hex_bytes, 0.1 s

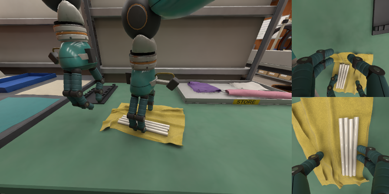R -2 188 258, 3 100 9, -35 10 -93, 76, tips 0 -47 145, 12 45 146, -12 46 147. L -153 138 265, 6 100 -2, 26 0 97, 30, tips 0 25 146, 12 -23 147, -12 -23 147. Base. Head 0 26. Camera 212, 0 44 90, 100 0 0

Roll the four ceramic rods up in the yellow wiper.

800800800800800800673800800800800800800800800800800800800800800800C26800800800800800800800800800800800800800800
